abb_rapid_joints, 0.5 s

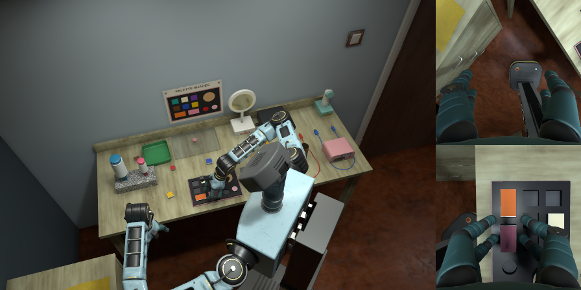R joints 62 62 -92 125 53 -55 116, 410 -145 35, 28 27 -92, 70 -71 0, 38, tips 19 -27 131, 19 27 131, -19 26 131, -19 -26 131. L joints 102 65 -90 119 -80 97 -35, 407 241 248, 0 0 -100, 0 -100 0, 112, tips 19 66 131, 19 -66 131, -19 -66 131, -19 66 131. Torso joints 688. Base. Camera -125 524 1440, 36 -52 -78, -85 -52 -5
T_ROB_R: MoveAbsJ [62.4,61.5,-92.2,124.7,53.3,-55.3,116.4], vmax, fine, tool0;
T_ROB_R: g_MoveTo 38.0;
T_ROB_R: Set_thumb [18.6,-27.0,131.5];
T_ROB_R: Set_index [18.6,27.2,131.1];
T_ROB_R: Set_middle [-18.6,25.8,130.8];
T_ROB_R: Set_ring [-18.6,-25.6,130.9];
T_ROB_L: MoveAbsJ [102.1,64.7,-89.6,119.2,-79.9,97.2,-34.8], vmax, fine, tool0;
T_ROB_L: g_MoveTo 111.7;
T_ROB_L: Set_thumb [18.6,66.1,131.0];
T_ROB_L: Set_index [18.6,-66.1,131.1];
T_ROB_L: Set_middle [-18.6,-66.1,131.1];
T_ROB_L: Set_ring [-18.6,66.1,131.0];
Set_torso [687.7];
Set_base [0.0,0.0,0.0];

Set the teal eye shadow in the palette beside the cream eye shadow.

T_ROB_R: MoveAbsJ [66.6,65.4,-91.8,126.8,59.4,-56.1,111.8], vmax, fine, tool0;
T_ROB_R: g_MoveTo 38.1;
T_ROB_R: Set_thumb [18.6,-27.0,131.4];
T_ROB_R: Set_index [18.6,27.3,131.8];
T_ROB_R: Set_middle [-18.6,26.1,130.7];
T_ROB_R: Set_ring [-18.6,-27.0,131.6];
